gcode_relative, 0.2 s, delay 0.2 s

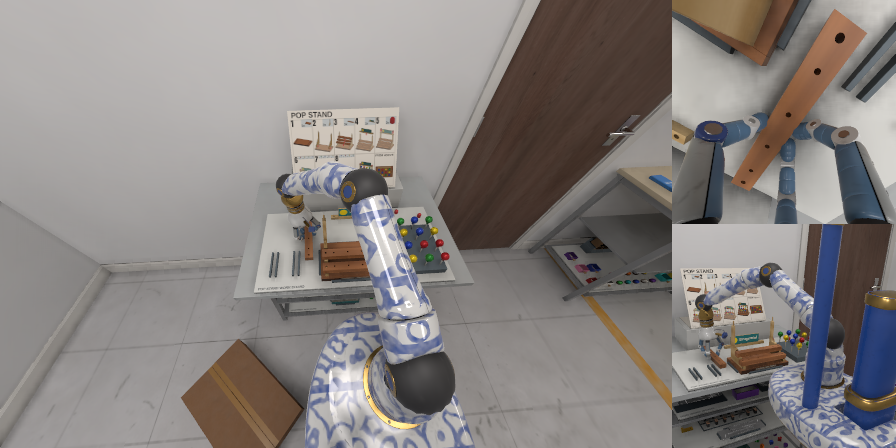R 568 226 29, 0 -13 -99, -3 99 -13, 25, tips 0 -28 146, 11 13 141, -11 12 141. Base. Camera 17 146 738, 64 -4 -77, -7 -100 0

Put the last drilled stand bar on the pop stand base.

G91 G1 X7.6 Y3.3 Z26.0 A0.4 B-0.5 C-3.8 S7.4
M100 (thumb) 0.0 1.0 0.0
